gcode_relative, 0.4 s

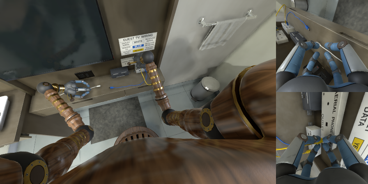R 732 -194 158, 61 3 -79, 59 -68 43, 16, tips 0 -20 177, 16 0 175, 0 16 175, -22 1 178. L 629 304 69, 18 -68 -71, -81 30 -50, 32, tips 0 26 179, 25 0 178, 0 -26 179, -26 0 179. Base. Camera 96 -15 870, 44 -12 -89, -26 -97 0

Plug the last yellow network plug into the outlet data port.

T1 G91 G1 X5.9 Y-2.6 Z-0.7 A-0.1 B0.1 C1.6 S12.8
T2 G91 G1 X0.0 Y0.0 Z0.0 A0.0 B0.0 C0.0 S32.6
